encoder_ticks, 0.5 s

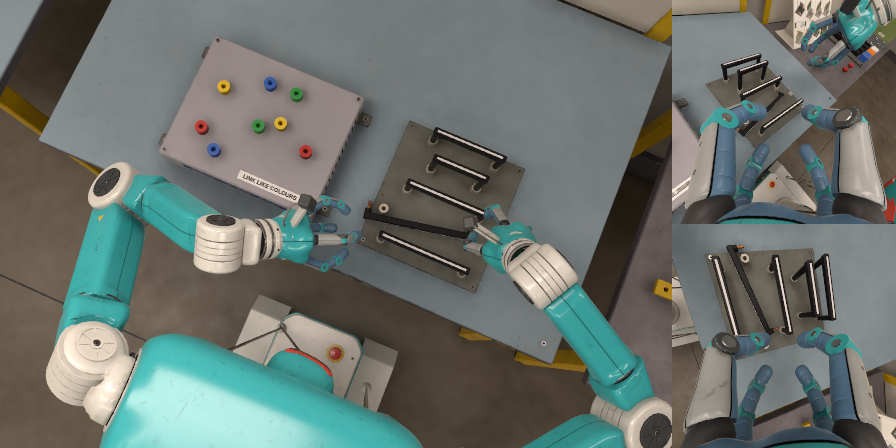R joints 56 56 -31 119 75 -93 119, 468 -207 205, 35 27 -90, 58 -82 -2, 41, tips 0 -28 123, 27 0 123, 0 27 123, -27 0 123. L joints 51 31 -32 142 -131 86 10, 367 20 257, 46 -70 -54, -6 -63 77, 52, tips 0 33 123, 33 0 123, 0 -32 123, -33 0 123. Torso joints 421. Base. Camera 204 -30 1364, 15 6 -99, 38 -93 1
2682,2687,1695,3406,2900,994,3401,41,0,-28,123,27,0,123,0,27,123,-27,0,123,2629,2396,1687,3661,559,3028,2166,52,0,33,123,33,0,123,0,-32,123,-33,0,123,421,0,0,2048

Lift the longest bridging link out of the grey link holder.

2681,2675,1676,3397,2889,994,3389,42,0,-28,123,28,0,123,0,28,123,-28,0,123,2544,2205,1800,3683,484,3192,1980,52,0,33,123,33,0,123,0,-32,123,-33,0,123,423,0,0,2048
